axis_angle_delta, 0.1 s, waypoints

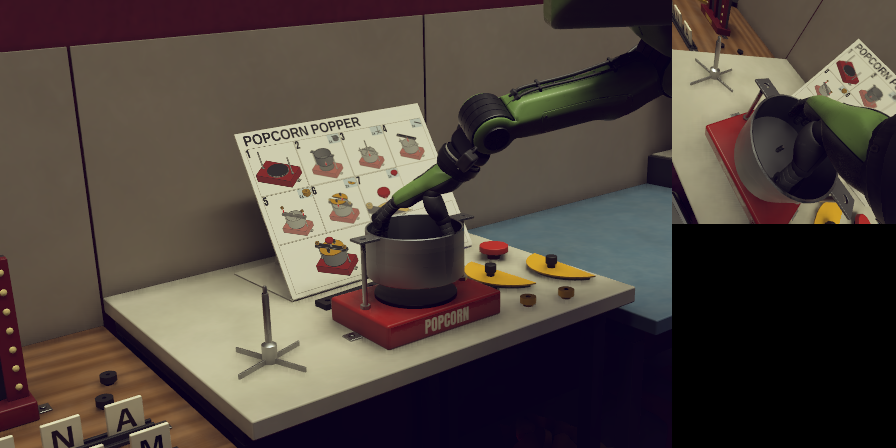R 289 -308 113, -1 0 -100, 95 -31 -1, 96, tips 13 -7 122, 21 118 116, 4 112 119, -11 116 115. Base. Camera 203 945 528, 16 -95 -28, -99 -15 -5

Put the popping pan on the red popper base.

position: 0.0 0.0 -0.5; rotation: -0.62 -0.37 0.69 0.5; thumb: 0.2 -1.9 -0.8; index: 0.0 0.3 -0.1; middle: 0.0 1.0 -0.4; ring: -0.2 0.7 -0.4
base: 0.0 0.0 -0.1
